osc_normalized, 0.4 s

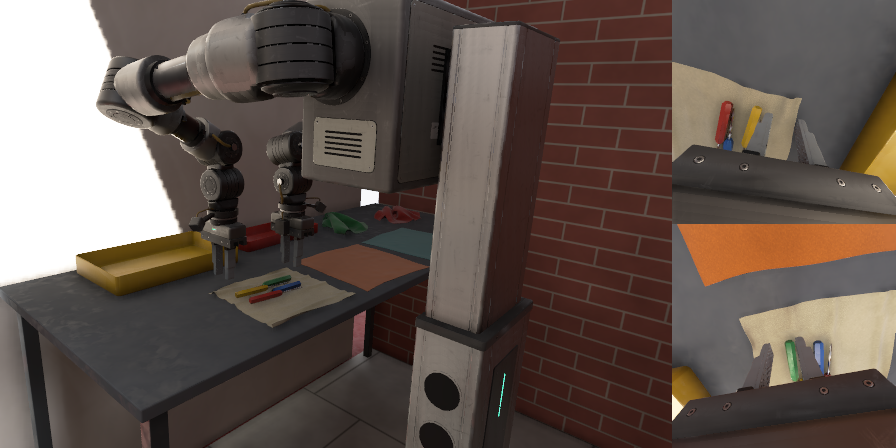R 423 -99 53, 0 0 -100, -100 0 0, 32. L 463 83 56, 0 0 -100, 100 0 0, 32. Base. Camera -392 718 448, 62 -75 -25, -76 -64 4

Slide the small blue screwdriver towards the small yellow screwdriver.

[-0.218, 0.080, -0.010, 0.000, 0.000, 0.000, 0.48, 0.000, 0.000, 0.000, 0.000, 0.000, 0.000, 0.41, 0.000, 0.000, 0.000]
